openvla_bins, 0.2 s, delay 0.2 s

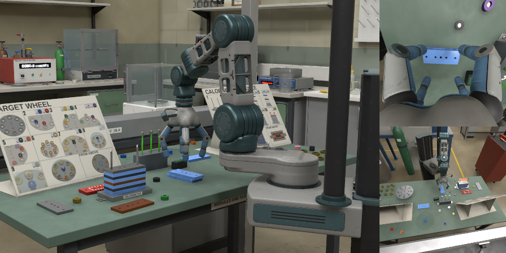R -19 89 1850, 0 99 16, -8 -16 98, 101, tips 0 -60 157, 60 0 158, 0 60 157, -60 0 157. Base. Camera 1342, 1 -99 -16

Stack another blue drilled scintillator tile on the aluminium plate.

128 128 128 128 128 128 159 128 128 128 128 128 128 128 128 128 128 128 128 128 128 128
